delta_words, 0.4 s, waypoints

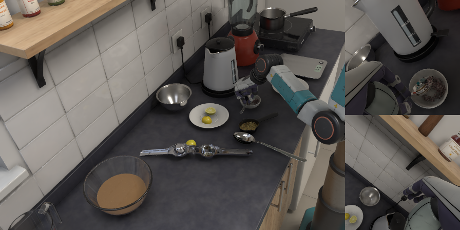R 165 366 1100, 0 100 0, -85 0 53, 93, tips 15 -10 122, 21 103 119, 4 105 123, -13 105 119, -28 102 98. L 210 833 1103, 9 100 -2, 79 -8 -61, 2, tips 15 -38 121, 24 -55 121, 6 -54 123, -8 -29 64, -17 -31 57. Camera 894, -7 62 78, 99 11 0

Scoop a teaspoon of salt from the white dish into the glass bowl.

R right 0 L left 2 up 2 tipnear 2 tipleft 4 close 2t500490496i499505498m500506497r500500499l501500501
